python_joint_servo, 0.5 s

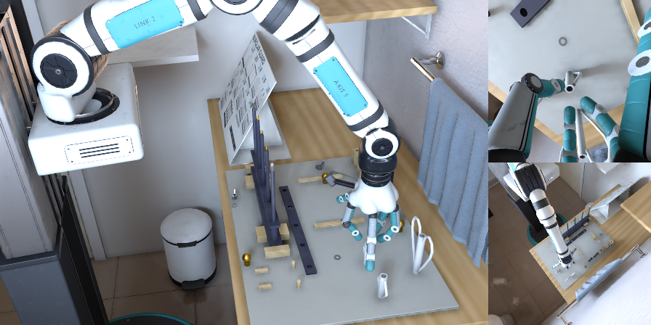R joints 18 61 85 0 35 -12, 622 -179 841, 0 0 -100, 99 -10 0, 32, tips 0 -24 147, 113 -36 129, 14 19 146, -14 20 146, -113 -37 129. Torso joints 801. Camera 199 -989 1635, 15 82 -55, 97 -22 -6
arm.servo_j([0.312, 1.065, 1.475, 0.007, 0.603, -0.214])
arm.gripper.move(0.032)
arm.move_thumb(0.000, -0.024, 0.147)
arm.move_index(0.113, -0.036, 0.129)
arm.move_middle(0.014, 0.019, 0.146)
arm.move_ring(-0.014, 0.020, 0.146)
arm.move_little(-0.113, -0.037, 0.129)
torso.move(0.801)

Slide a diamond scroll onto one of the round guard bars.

arm.servo_j([0.311, 1.121, 1.442, 0.006, 0.581, -0.222])
arm.gripper.move(0.013)
arm.move_thumb(0.000, -0.015, 0.147)
arm.move_middle(0.009, 0.013, 0.146)
arm.move_ring(-0.009, 0.013, 0.146)
